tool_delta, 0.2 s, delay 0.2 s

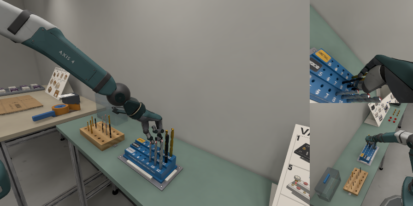R 12 329 508, 22 96 -16, 79 -7 61, 5, tips 16 32 124, 16 60 126, 6 44 65. Base. Camera 460, 1 33 94, 100 -2 0

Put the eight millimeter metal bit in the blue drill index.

R497501490500500500501t500500500i499502500m500501505 B500500500
